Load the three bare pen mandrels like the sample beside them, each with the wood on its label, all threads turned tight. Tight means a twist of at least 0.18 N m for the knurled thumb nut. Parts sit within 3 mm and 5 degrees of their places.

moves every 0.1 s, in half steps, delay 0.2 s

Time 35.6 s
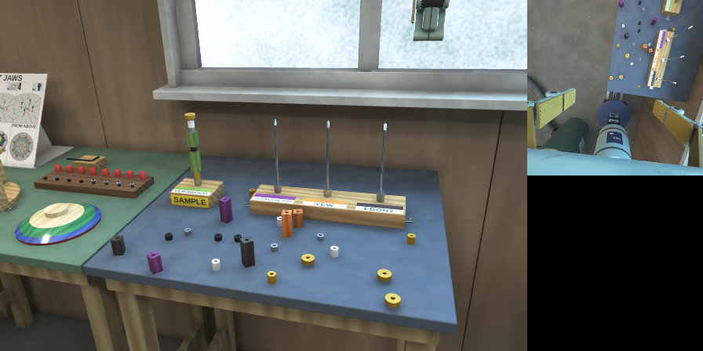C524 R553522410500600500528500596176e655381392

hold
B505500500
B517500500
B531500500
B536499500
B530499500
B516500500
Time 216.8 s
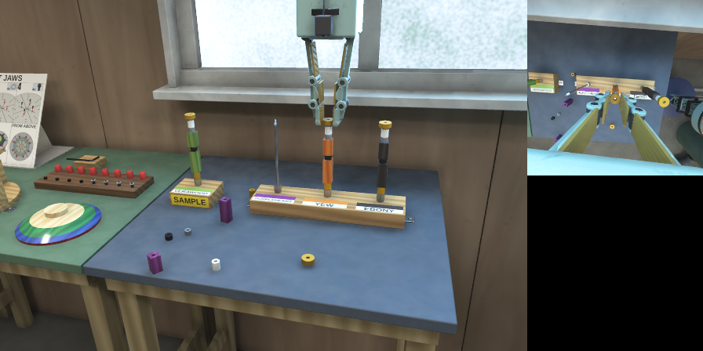C524 R532572489500600500591500458024e602405441

R503500500500580500500
R503500500499580498500
R503500500499578498500
R503500500500578500500
R503500500500580500500
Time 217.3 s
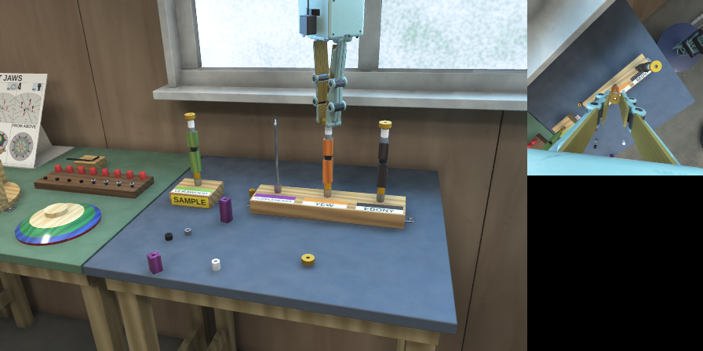C524 R532572489500600500536500407024e602405441

R501500502500580500500
R501500502499568498510
R501500502499536498509
hold
hold
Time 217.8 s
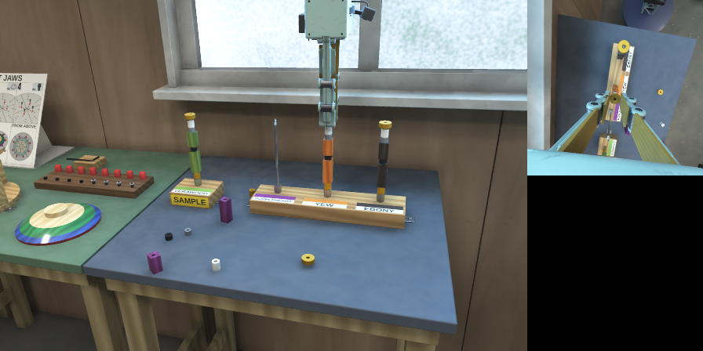C524 R532572489500600500470500405025e602405441

R500500500500488500500
R500500500500456500500
R500500500500430500500
R499500498500422500500
R500500500501420502500
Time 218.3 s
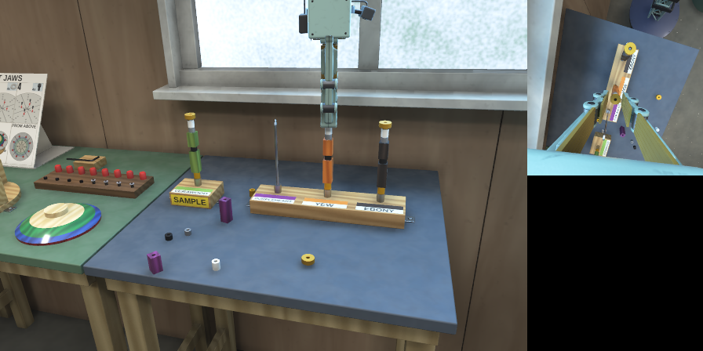C524 R532572489500600500491500400034e602405442

R500500500501420502500
R500500500500420500500
R500500500500420500500
R500500500500420500500
R500500500500422500500
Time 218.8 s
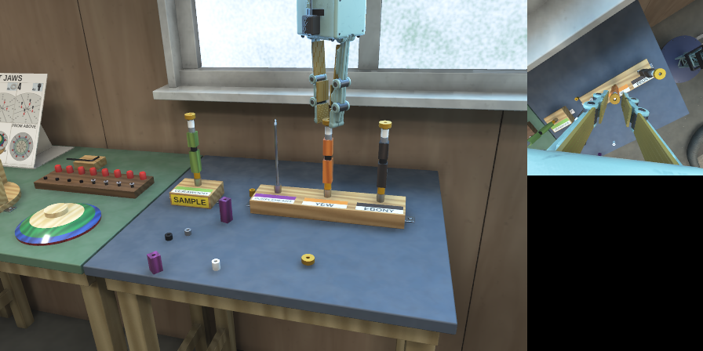C524 R532572489500600500564500423034e602405441

R500500500500422500500
R500500500500420500500
R500500500500420500500
R500500500500422500500
R500500500500422500500
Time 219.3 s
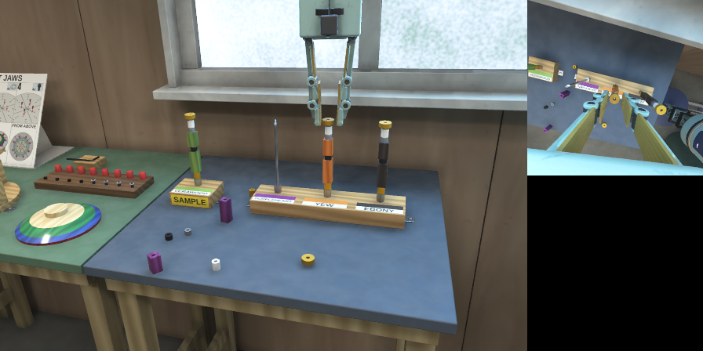C524 R532572489500600500599500490034e602405441

R500500500500420500500
R500500500500422500500
R500500500500422500500
R500500500500422500500
R500500500500420500500
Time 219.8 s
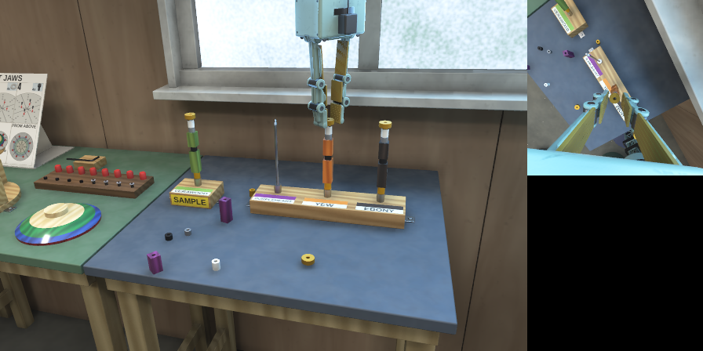C524 R532572489500600500579500562034e602405442

R500498500500420500500
R500500500500420500500
R500500500500422500500
R500500500501422502500
R500500500501420502500
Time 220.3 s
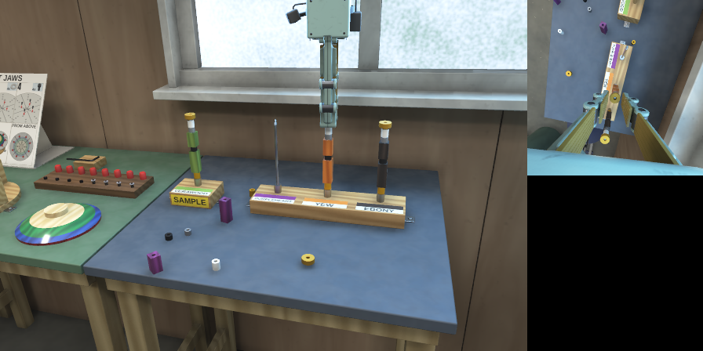C524 R532572489500600499513501599034e602405442

R500500500500420500500
R500500500500422500500
R500500500500422500500
R500500500500422500500
R500500500500420500500
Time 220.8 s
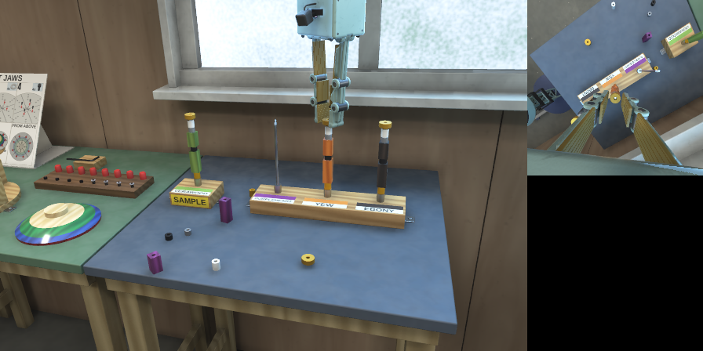C524 R532572489500600500440500580034e602405441

R500500500500420500500
R500500500500422500500
R500500500500422500500
R500500500500420500500
R500500500501420502500
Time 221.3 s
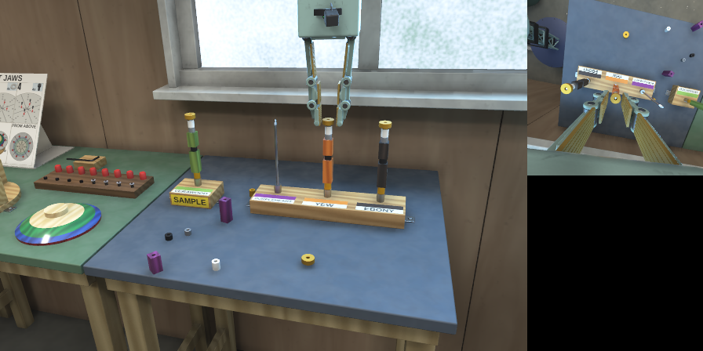C524 R532572489500600500401500515034e602405441

R500500500500422500500
R500500500500424500500
R498502501500444500500
R500500500500468500486
R500498500500486500500
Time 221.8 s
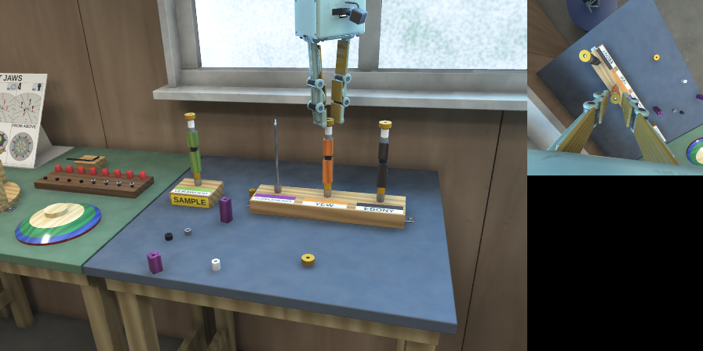C524 R532572489500600500417500444034e602405441

R500500500500496500500
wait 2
R503500500500502500493
R503500500500502500504
R503500500500500500500
hold
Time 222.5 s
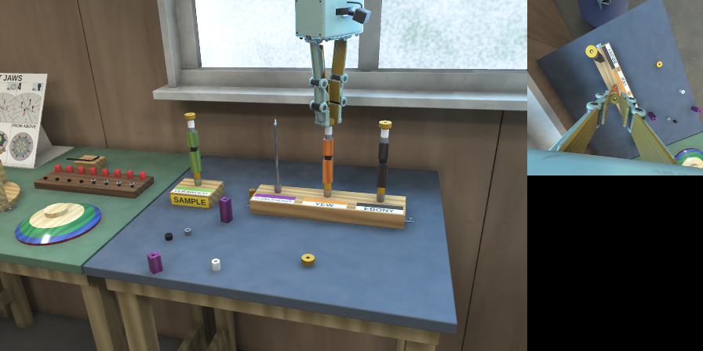C524 R532572489500600500423500436024e602405441

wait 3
R503500500500534500500
R503500500500568500500
R503500500500580500500
R503500500500580500500
R503500500500580500500
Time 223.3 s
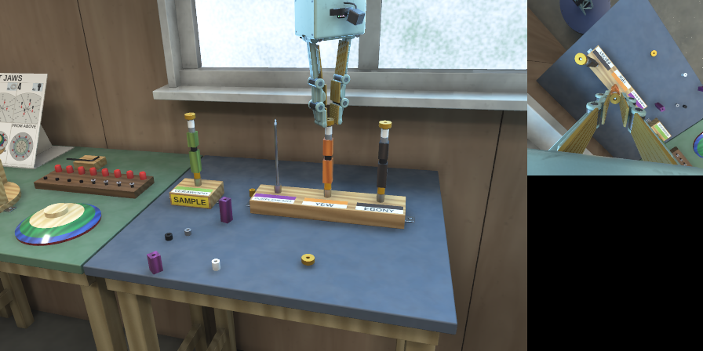C524 R532572489500600500407500464024e602405441

R503500500500580500500
R503500500500578500500
R503500500500580500500
R503500500500580500500
R503500500500580500500
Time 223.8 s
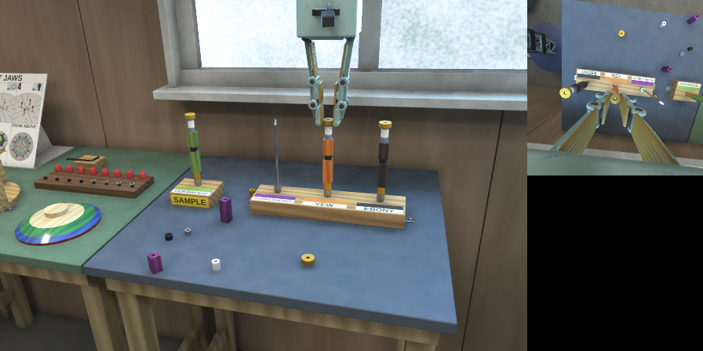C524 R532572489500600500407500538024e602405441

R503500500500580500500
R503500500500580500500
R503500500500580500500
R503500500500580500500
R503500500500580500500
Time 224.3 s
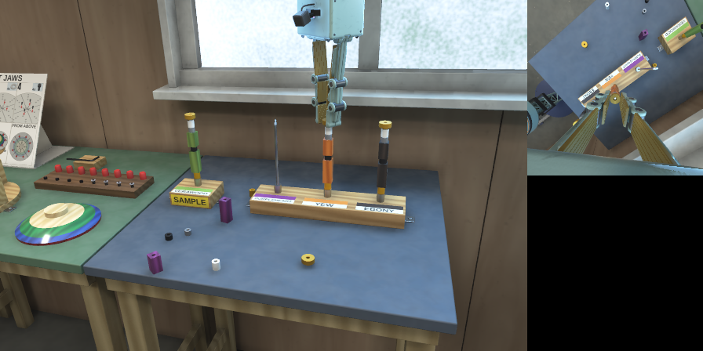C524 R532572489500600500459500591024e602405441

R503500500500580500500
R503500500499580498500
R503500500499580498500
R503500500500580500500
R503500500500580500500
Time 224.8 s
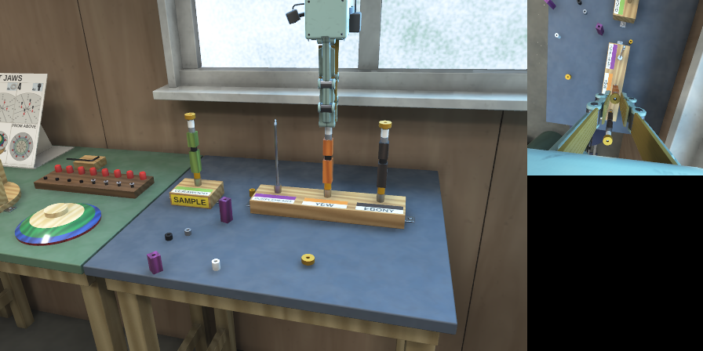C524 R532572489500600500534500594024e602405441

R503500500500580500500
R503500500499580498500
R503500500500578500500
R503500500500580500500
R503500500500580500500
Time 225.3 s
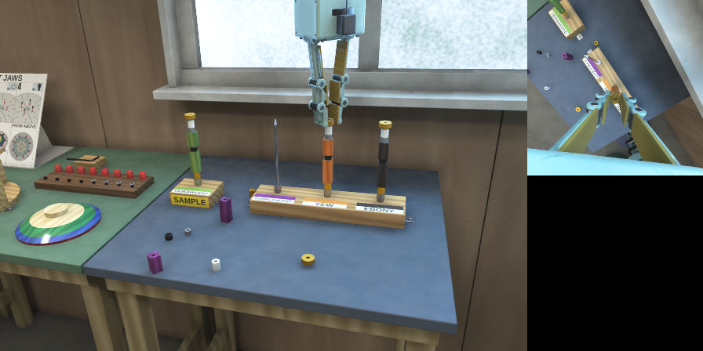C524 R532572489500600500589500545024e602405441

R503500500497580500500
R503500500498580501500
R503500500500580500500
R503500500502580499500
R503500500499580498500
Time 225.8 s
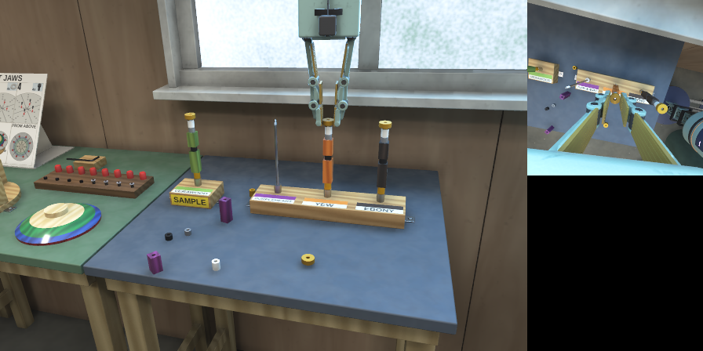C524 R532572489499600500596501471024e602405442

R503500500497580500500
R503500500500578500500
R503500500502580499500
R503500500500580497500
R503500500500580500500
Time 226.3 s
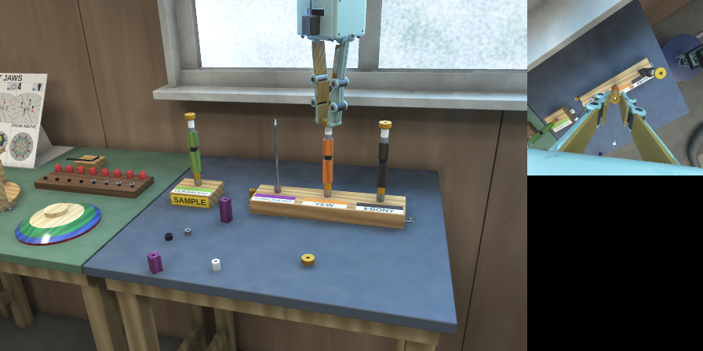C524 R532572489499600500550500414024e602405442

R503500500500580500500
R503500500500580500500
R503500500499566498510
R503500500499536498509
R501500502
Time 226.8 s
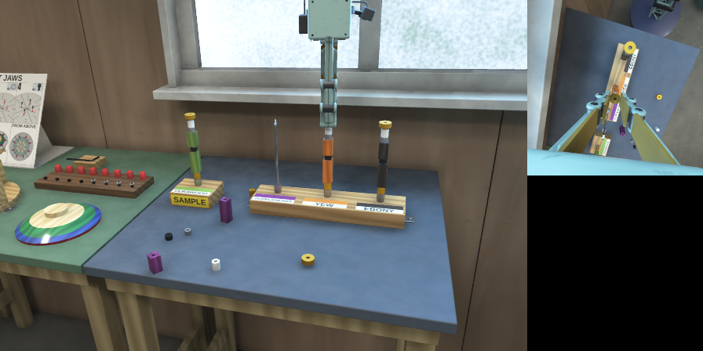C524 R532572489500600500478500402024e602405441

hold
R500500500500488500500
R500500500500456500500
R500500500500430500500
R500500500500420500500
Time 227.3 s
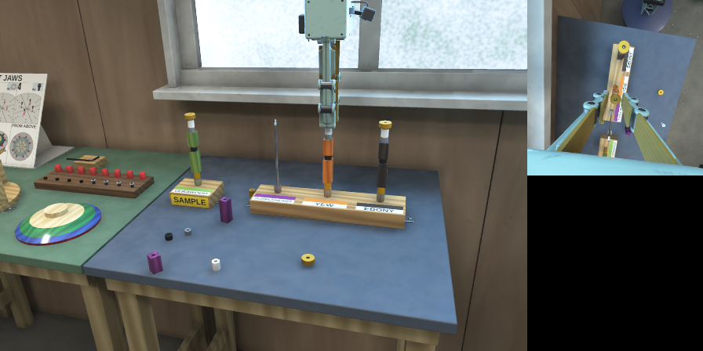C524 R532572489500600500477500403034e602405442

R500500500500420500500
R500500500500420500500
R500500500500420500500
R500500500500422500500
R500500500500422500500
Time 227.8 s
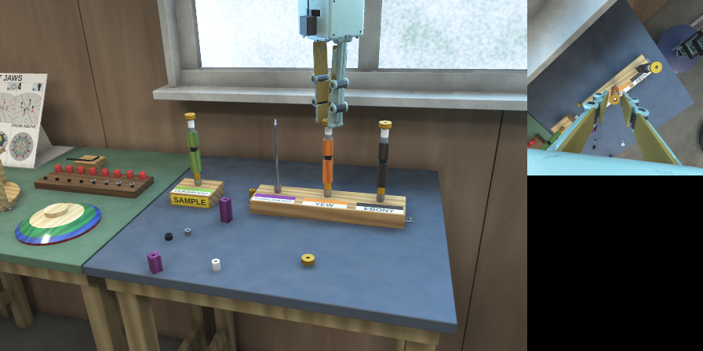C524 R532572489500600500551500414034e602405441

R500500500500420500500
R500500500500420500500
R500500500498420501500
R500500500500422500500
R500500500500422500500
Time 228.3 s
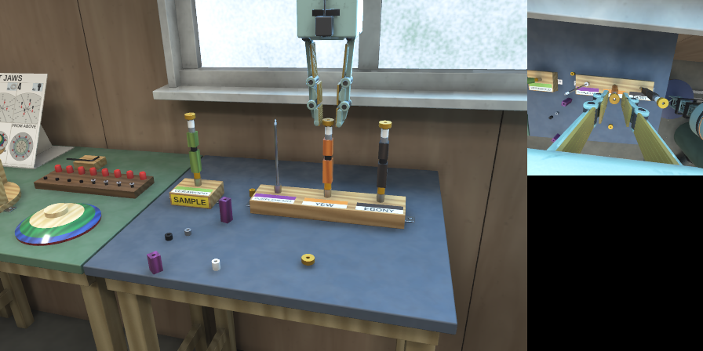C524 R532572489500600500597500474034e602405441

R499500498500420500500
R500500500500420500500
R500500500500422500500
R500500500500422500500
R500500500500420500500
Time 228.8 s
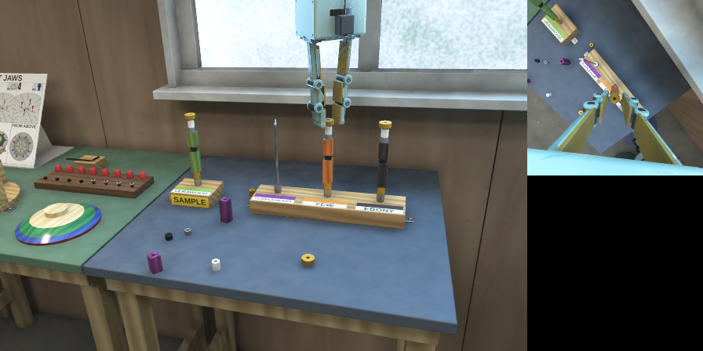C524 R532572489500600500587500549034e602405441

R500500500500420500500
R500500500500422500500
R500500500500422500500
R500500500500420500500
R500500500500420500500
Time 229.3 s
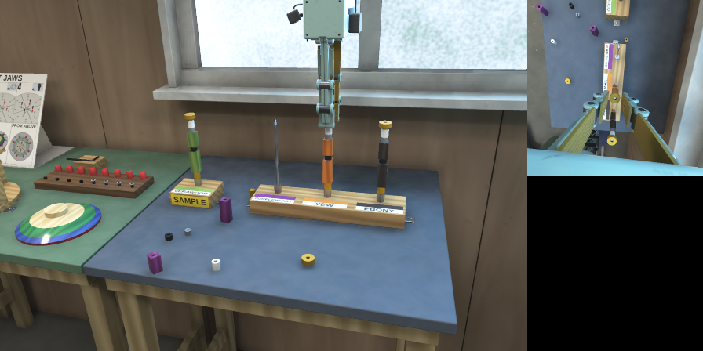C524 R532572489500600500528500596034e602405441

R500500500500422500500
R500500500500422500500
R500500500500420500500
R500500500500420500500
R500500500500420500500
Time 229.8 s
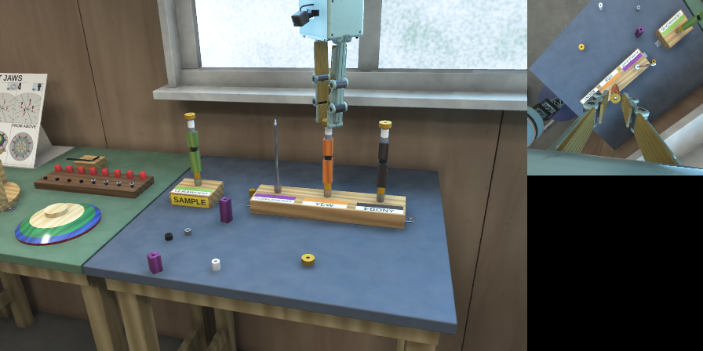C524 R532572489500600500453500588034e602405441

R500500500500422500500
R500500500500422500500
R500498500500422500500
R500500500500422500500
R500500500500422500500
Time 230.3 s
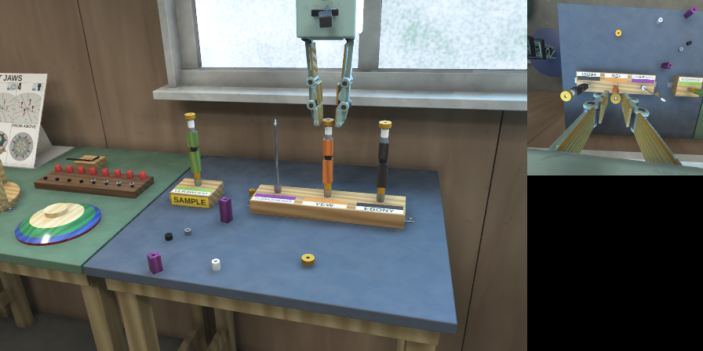C524 R532572489500600500405500530034e602405441

R500500500500420500500
R500500500498420501500
R500500500498424501500
R501500502500444500500
R500500500500466500466
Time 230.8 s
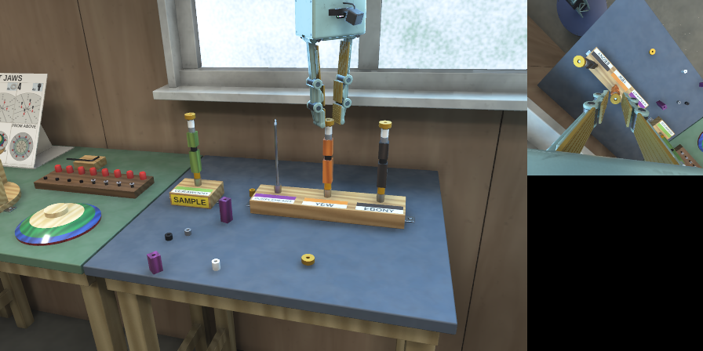C524 R532572489500600500411500455034e602405441

R500500500500486500500
hold
R500500500500500500500
R501500502
hold
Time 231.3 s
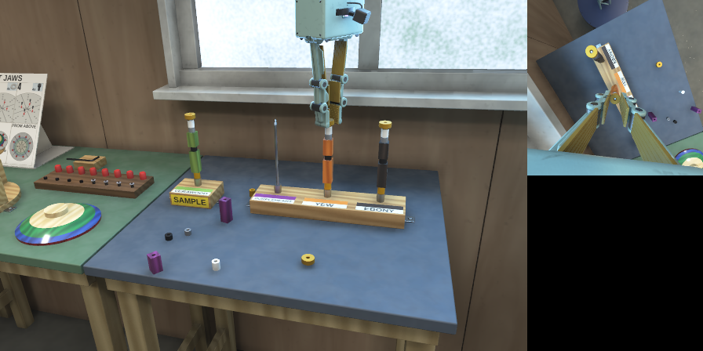C524 R532572489500600500423500436024e602405442

hold
R501500502500534500500
R501500502500568500500
R501500502500580500500
R501500502500580500500
R501500502500578500500
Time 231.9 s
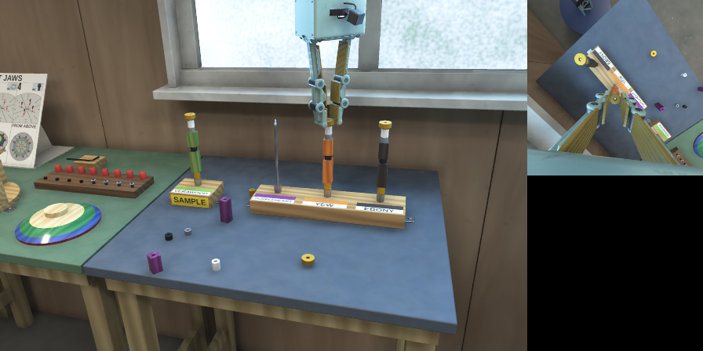C524 R532572489500600499407500464024e602405442

R501500502500564500500
R503500503500544500500
R503500503500532500500
R503500503502528499500
R503500500502528499500
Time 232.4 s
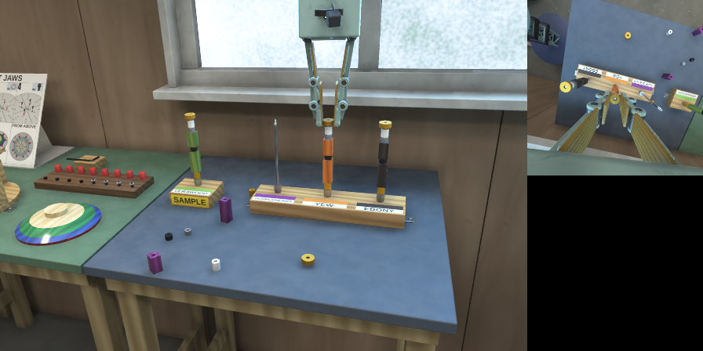C524 R532572489499600500402500521024e602405441

R504500502500528500500
R504500502500526500500
R504500502500528500500
R504500502502542499500
R504500502500562497500
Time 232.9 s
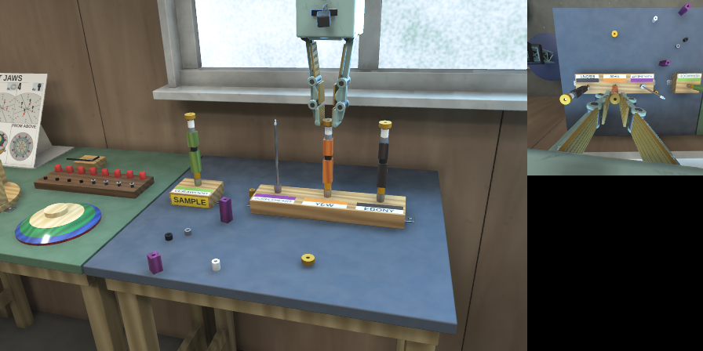C524 R532572489499600500411499545024e602405441

R504500502500574497500
R504500502499560498500
R504500502499538498500
R504500502500528497500
R504500502500528497500
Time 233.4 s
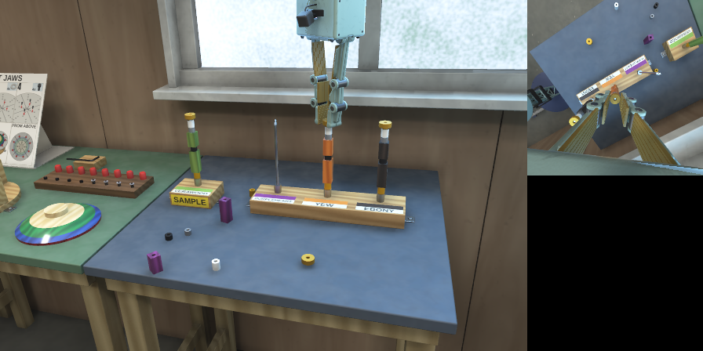C524 R532572489499600500445500584024e602405441

R504500502500528500500
R504500502500528500500
R504500502500528497500
R504500502500530497500
R504500502500548500500
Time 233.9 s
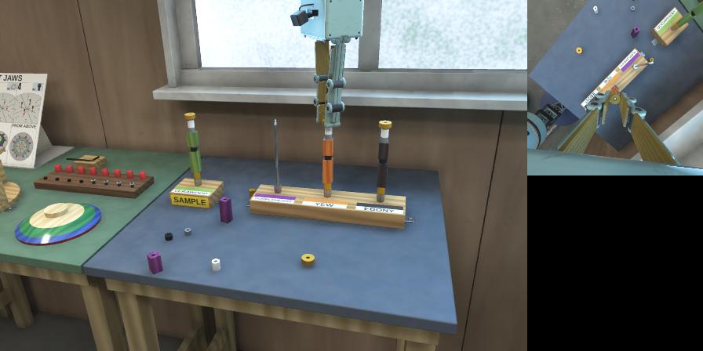C524 R532572489499600500469500595024e602405442

R504500502500568500500
R503500500500578497500
R503500500500580497500
R503500500499580498500
R504500502500568500500
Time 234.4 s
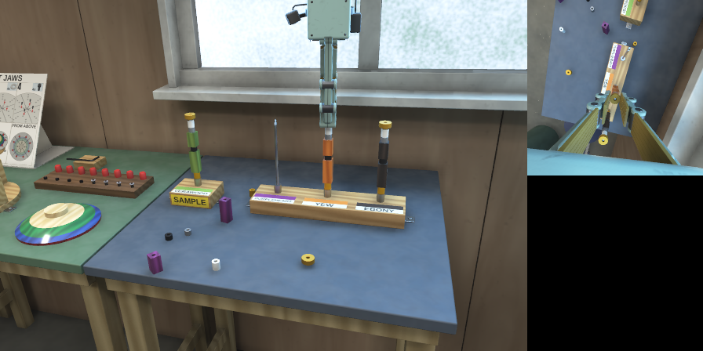C524 R532572489500600500524500597024e602405441

R500500500500476500500
hold
hold
hold
hold
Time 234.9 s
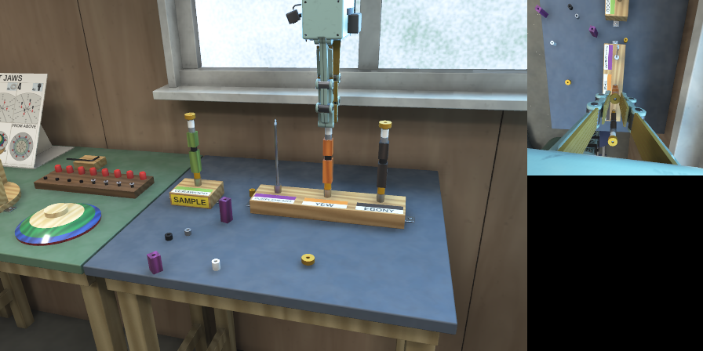C524 R532572489500600500535500593024e602405441

R500500500500524500500
R500500500500548500500
R500500500500556500500
R500500500500556500500
R500500500500558500500
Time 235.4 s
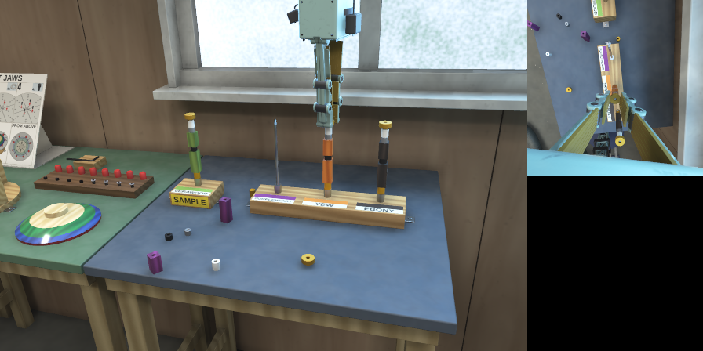C524 R532572489500600500556500583024e602405441

R500500500500558500500
R500500500500558500500
R500500500500558500500
R500500500500556500500
R500500500500556500500
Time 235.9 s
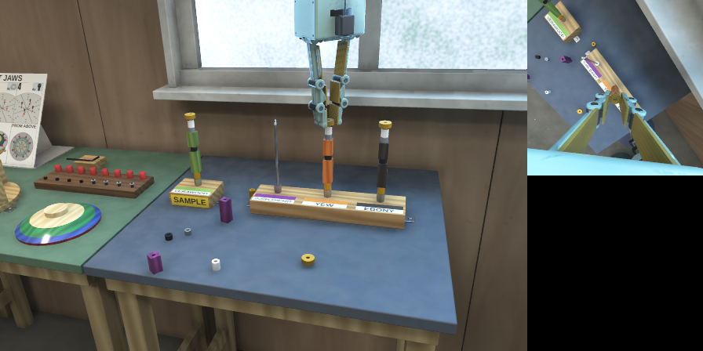C524 R532572489500600500591500542024e602405441

R500500500500558500500
R500500500500558500500
R500500500500558500500
R500500500500558500500
R500500500500558500500
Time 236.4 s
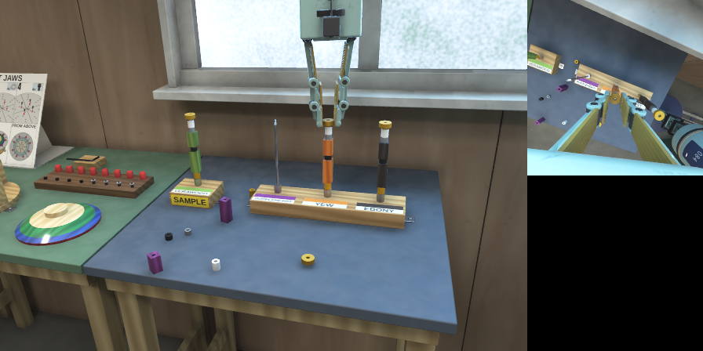C524 R532572489500600500599500489025e602405441

R500500500500554500500
R500498500500538500500
R500498500500522500515
hold
hold
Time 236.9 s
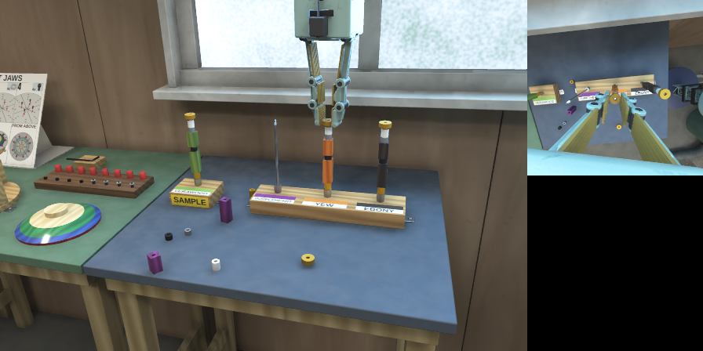C524 R532572489500600500585500448024e602405441

R500498500
hold
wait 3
R510498515
R522496536
R534494560
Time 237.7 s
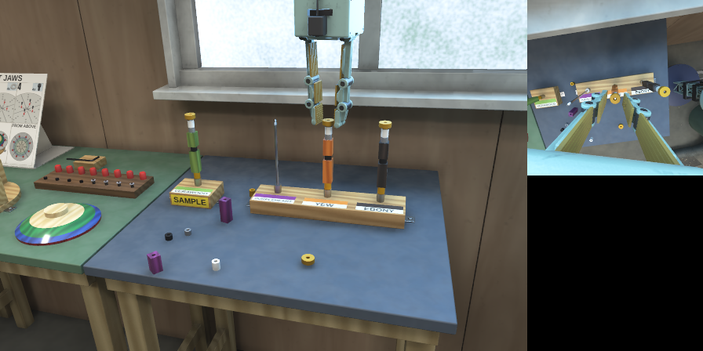C524 R532572489500600500584500445040e602405441

R529496572500496500490
R483504558500478500500
R431514536500456500500
R406520521503438497500
R403520518504430499500
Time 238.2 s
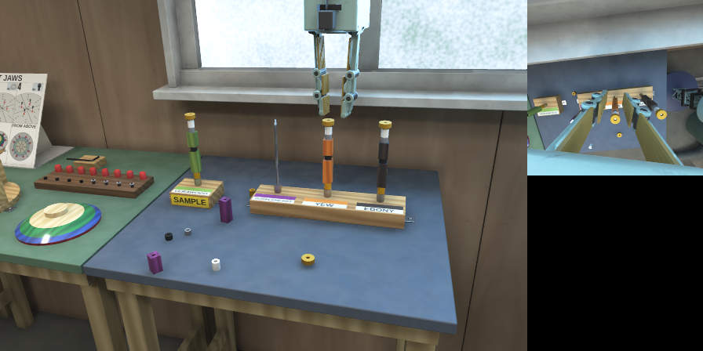C524 R536571504499600499588500452034e604407449

R399518513503428503500
R399520513501428504500
R404528512501428504500
R406538512503428503500
R416556512503428503500
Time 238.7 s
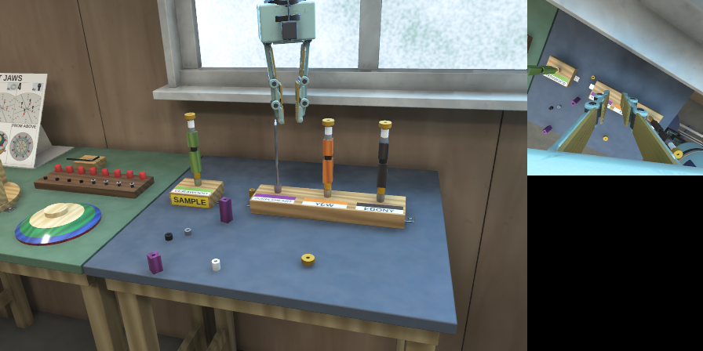C524 R509576509502600499599499514030e586422455

R431572508501428504500
R453582505501428504500
R468586503502430506500
R484578500502438506500
R496562498501448504500
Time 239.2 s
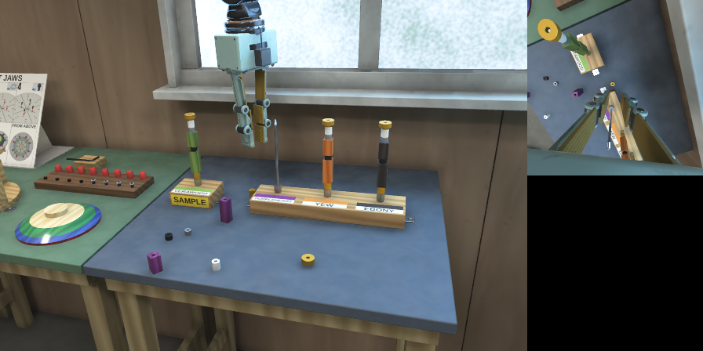C524 R489592512503600499567499574030e569441460

R499542498501464504500
R499526498501480504500
R499512498501490502500
R500502497501498502500
R500500500
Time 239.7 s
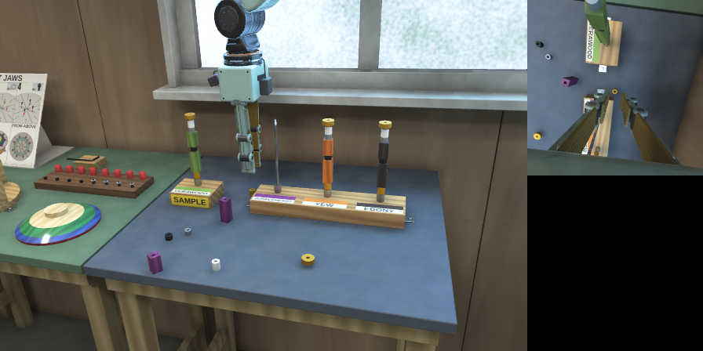C524 R487607512501600500530500595030e564448462

hold
hold
hold
R499514498
R499532498
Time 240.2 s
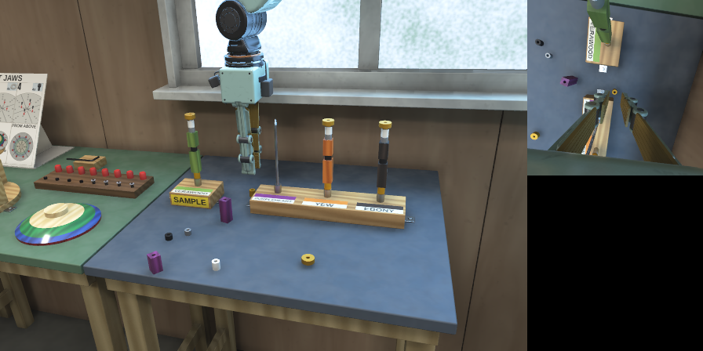C524 R487607512500600500529500596030e564448462

R500548500
R500552500
R500548500
R500540500
R502526499
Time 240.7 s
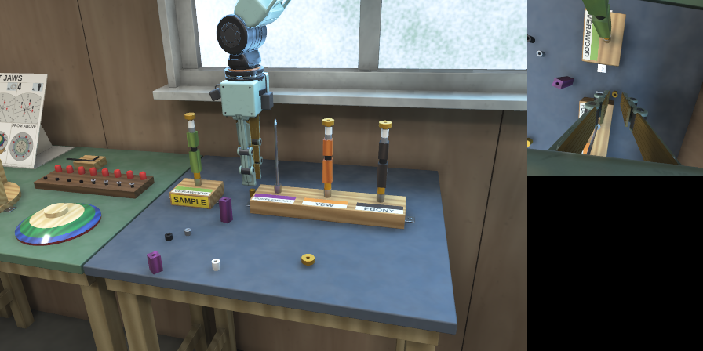C524 R487616512500600500529500596030e561453464

R500518500500500500480
R500508500
hold
hold
R500500500
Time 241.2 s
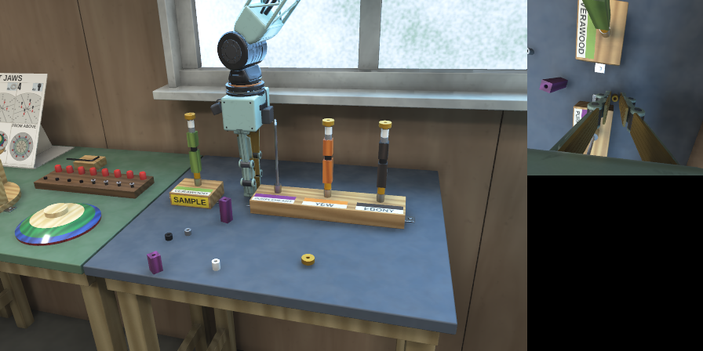C524 R487623512501600500529500596015e559458466

R500500500500500500494
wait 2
R500480500
R502456499500502500500
R506430495500514500500
R509418492500530500500
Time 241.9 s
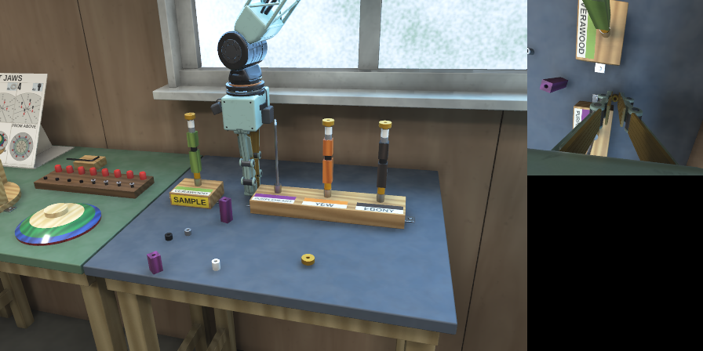C524 R487622512500600500529500596014e560457465

R511410491499550498500
R511410491499566498500
R510414490497574497500
R511410488497576497500
R511410491499574498500
